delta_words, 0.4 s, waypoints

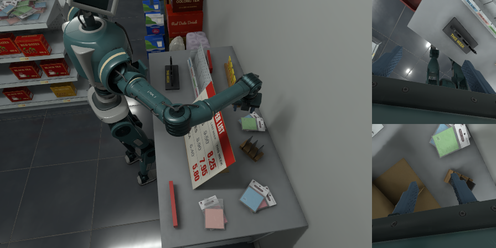R 255 756 599, 12 97 21, 97 -7 -23, 60. L -161 613 1202, 0 100 0, 54 0 -84, 110. Base. Camera 993, 0 82 57, 100 0 0

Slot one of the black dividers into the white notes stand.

R right 50 down 50 near 60 tipaway 2 cw 26 tipleft 2 L left 1 tipaway 0 B500500500
